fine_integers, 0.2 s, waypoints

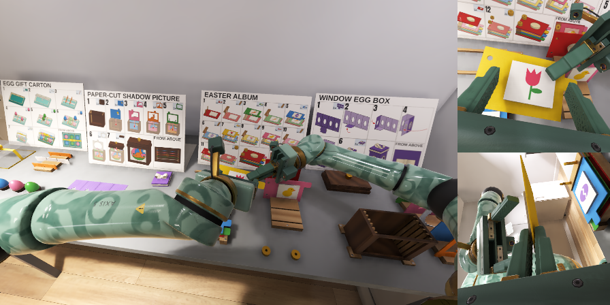R 449 -211 163, -5 99 -13, 14 -12 -98, 6. L 439 -160 188, 61 -55 -57, -67 -75 1, 82. Base. Head -22 39. Camera 178 -33 508, 72 -29 -63, -38 -93 0
44928,-21055,16279,-16932,-1507,-645,587,43884,-15977,18833,23538,-8922,12306,8181,0,0,0,-3878,6804

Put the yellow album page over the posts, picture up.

44927,-21051,16286,-16927,-1511,-647,0,44051,-16158,17364,23525,-8919,12318,8181,-3,-4,0,-3867,6801
